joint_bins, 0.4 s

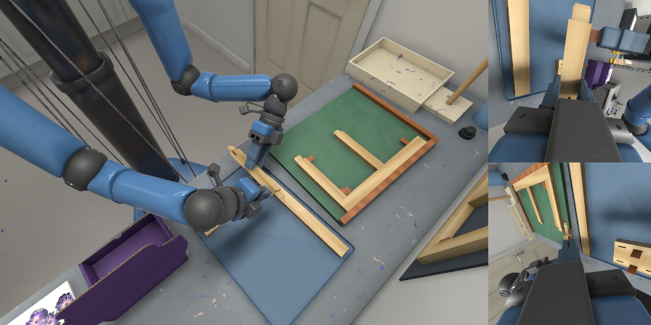R joints -26 24 82 39 -83 30, 528 161 172, 2 70 -71, -1 -71 -71, 2. L joints 26 -2 110 50 -108 -5, 438 210 149, 23 -69 -68, -3 -71 71, 35. Torso joints 734. Base. Camera 705 -31 776, -40 31 -86, 66 75 -4

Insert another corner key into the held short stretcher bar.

125 130 120 128 134 126 0 128 129 127 128 128 127 0 128 128 128 128
